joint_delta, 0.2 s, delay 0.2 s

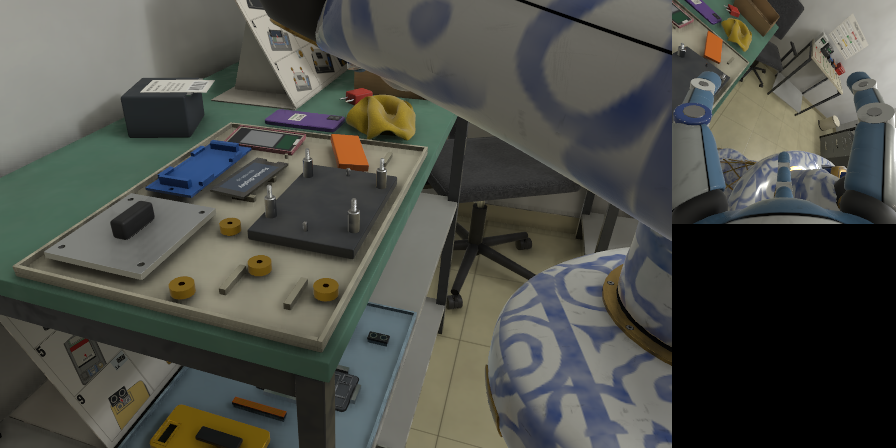R joints -87 85 -107 135 10 64 145, 271 -111 1110, -30 -90 -32, -94 22 25, 142, tips 0 -82 147, 71 41 147, -71 41 147. Torso joints 536. Base. Camera 326 355 1208, 8 -86 -51, -100 -9 -1

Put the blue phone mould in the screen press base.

R519481518493490507474500 B500500500
